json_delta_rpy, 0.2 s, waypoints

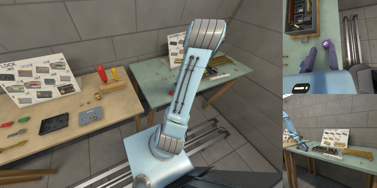R 332 -407 62, 7 -76 -65, -100 -10 0, 35. Base. Camera 10 157 614, 57 -23 -79, -38 -93 0

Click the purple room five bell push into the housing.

{"arm": {"position": {"x": 1.6, "y": -9.4, "z": -12.9}, "rotation": {"roll": 0.5, "pitch": -0.2, "yaw": 0.0}}}
